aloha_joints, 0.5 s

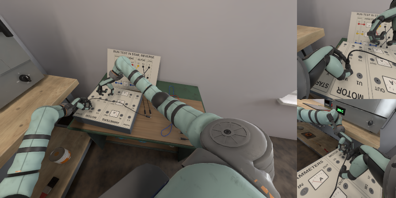R joints 61 23 -11 61 111 -112 11, 580 -106 173, -40 25 -88, 53 85 0, 12, tips 14 22 90, 14 57 92, 5 37 63. L joints 48 12 -18 71 73 -62 42, 609 -17 117, -17 -73 -66, -98 21 1, 2, tips 15 -29 90, 15 -50 92, 5 -38 53. Torso joints 217. Base. Head -36 41. Camera 144 -49 612, 50 -44 -75, -57 -81 9
[0.839, 0.217, -0.315, 1.236, 1.283, -1.089, 0.726, 0.02, 0.015, -0.029, 0.090, 0.015, -0.050, 0.092, 0.005, -0.038, 0.053, 1.062, 0.409, -0.194, 1.058, 1.937, -1.955, 0.197, 0.15, 0.014, 0.022, 0.090, 0.014, 0.057, 0.092, 0.005, 0.037, 0.063, 0.217, 0.000, 0.000, 0.000, -0.620, 0.718]

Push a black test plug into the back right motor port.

[0.837, 0.222, -0.337, 1.205, 1.295, -1.045, 0.688, 0.00, 0.015, -0.034, 0.089, 0.016, -0.045, 0.090, 0.005, -0.038, 0.053, 1.063, 0.410, -0.194, 1.060, 1.938, -1.956, 0.199, 0.15, 0.014, 0.022, 0.090, 0.014, 0.057, 0.092, 0.005, 0.036, 0.062, 0.216, 0.000, 0.000, 0.000, -0.619, 0.718]
